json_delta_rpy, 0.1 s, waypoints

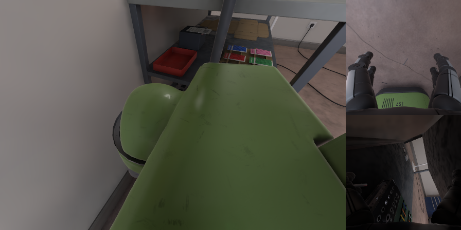R 30 -826 184, -30 -93 -20, -35 -8 93, 126, tips 18 -101 127, 18 102 129, -18 102 129, -18 -102 129. L 47 571 249, 0 0 -100, 100 -9 0, 126, tips 18 74 147, 18 -74 147, -18 -74 147, -18 74 147. Base. Head -83 49. Camera 39 -78 857, 8 -65 -75, -99 -12 0

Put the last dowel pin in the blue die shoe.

{"right": {"position": {"x": 2.8, "y": -2.9, "z": 0.0}, "thumb": {"thumb_x": 0.0, "thumb_y": 0.4, "thumb_z": 0.0}, "index": {"index_x": 0.0, "index_y": -0.4, "index_z": -0.5}, "middle": {"middle_x": 0.0, "middle_y": 0.6, "middle_z": -0.6}, "ring": {"ring_x": 0.0, "ring_y": -0.3, "ring_z": -0.6}}, "left": {"position": {"x": -0.1, "y": -0.5, "z": 0.8}, "rotation": {"roll": 0.1, "pitch": -0.3, "yaw": -0.7}}, "base": {"forward": 0.1, "left": -0.3, "turn_left": 0.0}, "head": {"pan": 0.1, "tilt": 0.0}}
